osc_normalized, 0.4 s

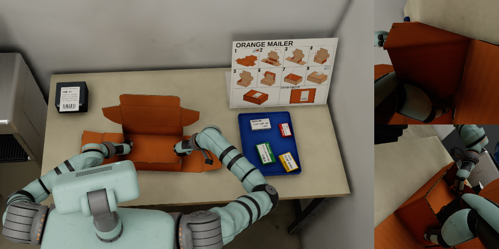R 442 -164 52, 12 1 -99, -3 100 1, 2, tips 13 30 105, 17 45 105, 3 44 105. L 483 68 24, 69 5 -72, -4 100 2, 0, tips 13 -33 104, 19 -44 105, 1 -42 105. Base. Camera -238 -185 1572, 47 1 -88, 6 -100 3

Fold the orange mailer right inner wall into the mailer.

[0.046, -0.143, 0.343, 0.115, 0.095, 0.020, 0.37, 0.000, -0.082, 0.000, 0.000, 0.081, 0.000, -0.001, 0.091, 0.000, -0.001, 0.003, 0.001, 0.000, 0.000, 0.000, 1.00, -0.007, 0.000, -0.001, 0.000, 0.000, 0.000, 0.000, 0.000, 0.000, 0.000, 0.000, 0.000]
